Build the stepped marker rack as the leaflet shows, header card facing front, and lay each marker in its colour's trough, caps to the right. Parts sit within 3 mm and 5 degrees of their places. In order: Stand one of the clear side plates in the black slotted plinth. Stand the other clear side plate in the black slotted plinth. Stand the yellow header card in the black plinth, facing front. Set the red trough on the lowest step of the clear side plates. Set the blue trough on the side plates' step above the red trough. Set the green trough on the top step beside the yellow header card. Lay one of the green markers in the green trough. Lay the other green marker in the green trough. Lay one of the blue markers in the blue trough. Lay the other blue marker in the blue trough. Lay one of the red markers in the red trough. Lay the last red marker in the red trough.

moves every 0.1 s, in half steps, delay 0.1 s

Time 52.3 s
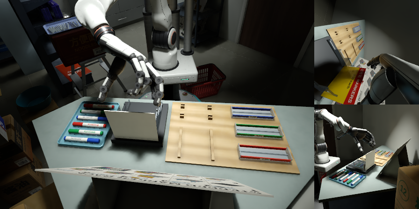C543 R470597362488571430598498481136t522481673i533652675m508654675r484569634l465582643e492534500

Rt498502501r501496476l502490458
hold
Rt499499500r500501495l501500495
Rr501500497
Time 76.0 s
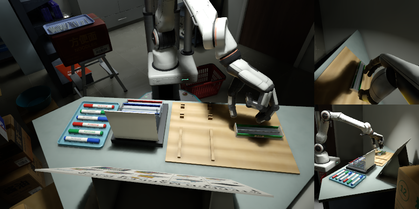C543 R569626366492592462596496472059t521527677i534607678m509607678r486557594l470556584e510537491

R536510497496480500500
hold
hold
hold
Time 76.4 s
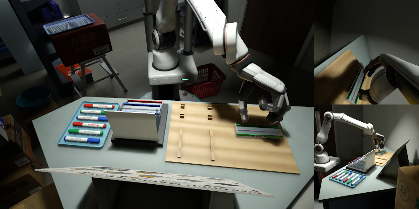C543 R576628364496591459599498484059t521527677i534607678m509607678r486557594l470556584e513539485

R498500502
hold
Rt500496501i500506500m500501500
Rt500476501i500525497m500517499r500500504l500499502
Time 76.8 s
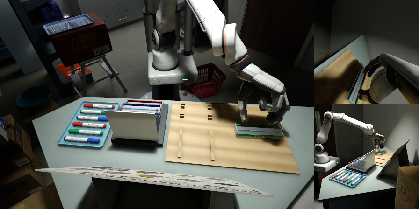C543 R576628364496591459599497484059t521526677i534607678m509607678r486557594l470556584e513539485

Rt500450494i498550488m499545492r497519544l500501526
Rt500433478i496566473m497564479r492570565l494533559
Rt501445473m497556474r492616545l488595551
Rt498469478m497532481r497609506l486620505
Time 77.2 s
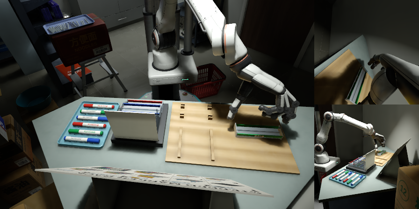C543 R576628364496591460599497484136t522467667i531667661m507661665r481596653l467568631e513539485

Rt500490489i499510492m499514490r504563484l489585478
Rt500497496m499507495r504521489l498536472
Rt499500499i501501499m500502499r501503499l498507491
Rt487506506i503496505m500496506r497496506l494497503
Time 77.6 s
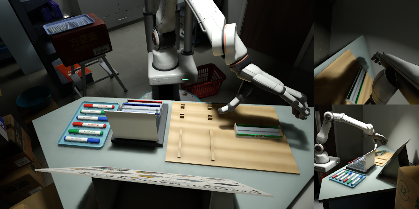C543 R576628364496591459599497484136t521447650i530684648m506684650r482684644l455676620e513539485

Rm500496506r497496506
Rt489506506i502496505m500496506r498496506
Rt490505503i501496505m500496506r500496506
Rt490504502i500495505m500496506r501496505
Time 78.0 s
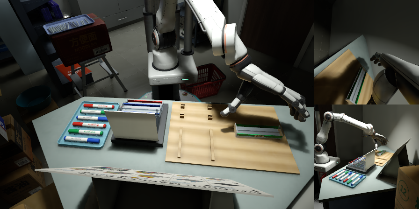C543 R576628364496591459599497484136t508454656i533679654m506680656r479680651l448671625e513539485

Rt490504502i500495505m500496506r501496505
Rt492503501i499495505m500495506r501496505
Rt495504502i499495505m500495506r500495505
Ri499495505m500495506r500495505
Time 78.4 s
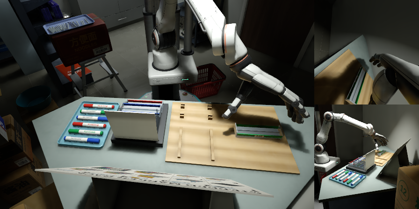C543 R576628364496591459599497484136t496459659i532673661m506674664r480675658l448671625e513539485

Ri500495504m500495505r500495505
Ri500495504m500495505r500495505
Ri500495504m500495505r501495505
Ri500494504m500494505r500497503
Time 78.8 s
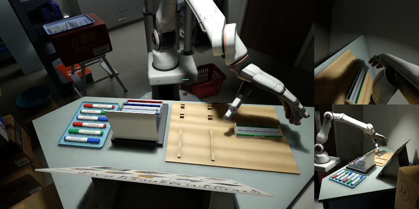C543 R576628364496591459599497484136t494463661i532667666m506668671r480668664l448671625e513539485

Ri500494504m500496504r500501501
Ri499494503m500498502
R496496502i499494504m500500501
hold
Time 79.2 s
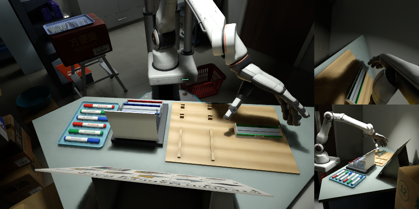C543 R576628364496591459599497484136t494463661i531660671m506664676r480668666l448671625e513539485

hold
Ri500503499
Ri500505498
R500504500i500502499
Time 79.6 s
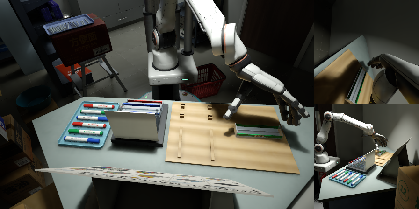C543 R576628364496591459599497484136t494463661i531658672m506664676r480669666l448671625e513539485

R508526490500498500500i500501500
R515550481500496500500
R510556488
R502544498i501504498
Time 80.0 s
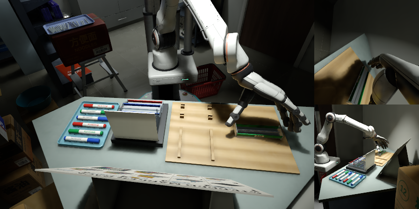C543 R578636362497592460599497486136t494463661i531661672m506664676r480669666l448671625e514541481

R498520502
R498504502
hold
hold
Rt501506503i499498501m500494501
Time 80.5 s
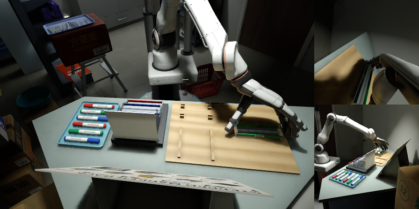C543 R578640361497591459599497486136t494463661i532665670m506664676r480669666l448671625e515543478

Rt501510505i499495502
Rt502511506m499494502
Rt503510505i500495502m499494501
Rt504511505i500495502m500494501
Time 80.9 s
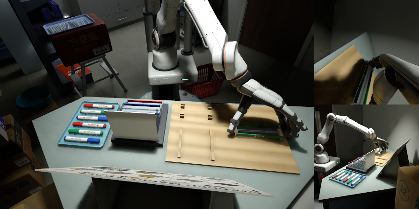C543 R578640361497591459599497486136t496473666i531660672m505658678r480669666l448671625e515543478

Rt502512505i500495502m500494501
Rt502511504i500495502m500494501
Rt502511504i500495502m500494501
Rt499512504i500495502
Rt498513503
